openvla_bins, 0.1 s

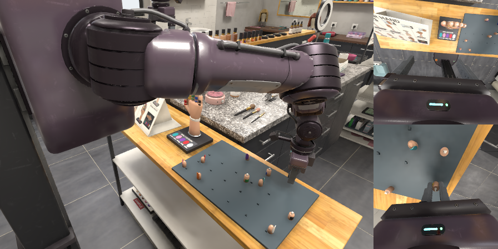R 364 185 774, -1 86 51, 42 -46 78, 16. L -94 -318 857, -1 86 50, 63 39 -66, 110. Base. Camera 1437, 1 -86 -51

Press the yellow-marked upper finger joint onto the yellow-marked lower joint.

123 109 123 128 131 129 0 128 128 128 128 128 128 255 128 128 128
